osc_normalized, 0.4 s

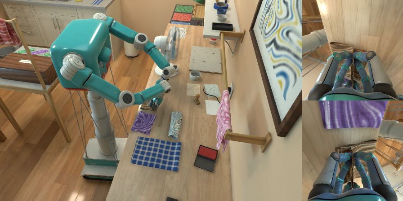R 431 -81 946, -37 14 -92, -52 78 33, 6, tips 0 -9 122, 10 0 122, 0 10 121, -9 0 121. L 451 47 947, -39 -4 -92, 72 62 -33, 7, tips 0 11 121, 8 0 121, 0 -9 121, -10 0 122. Base. Camera 507 -1156 2011, -6 72 -69, 100 7 -1

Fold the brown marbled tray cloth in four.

[0.012, -0.004, -0.049, -0.001, 0.033, -0.001, 1.00, 0.000, 0.000, 0.000, 0.000, 0.000, 0.000, 0.000, 0.000, 0.000, 0.000, 0.000, 0.000, 0.009, -0.002, -0.046, 0.011, 0.034, 0.000, 1.00, 0.000, 0.000, 0.000, 0.000, 0.000, 0.000, 0.000, 0.000, 0.000, 0.000, 0.000, 0.000, 0.000, 0.000, 0.000]
